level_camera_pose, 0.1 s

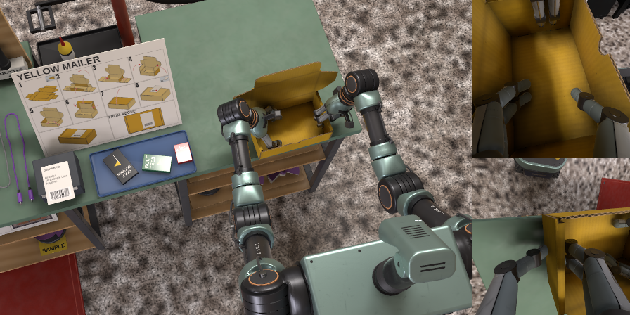R 331 1711 735, -28 96 -8, -91 -29 -28, 5, tips 0 -12 144, 12 10 145, -12 10 144. L 185 1721 706, 58 80 12, 9 9 -99, 62, tips 0 40 145, 12 -39 146, -12 -40 147. Base. Camera 2583, 3 94 34, 100 -4 0
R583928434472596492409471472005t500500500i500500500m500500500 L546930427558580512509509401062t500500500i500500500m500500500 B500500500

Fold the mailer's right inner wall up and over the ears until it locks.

R583929434472596492409471472000t500517491i500488495m500487494 L546930426558581513509509401071t500509501
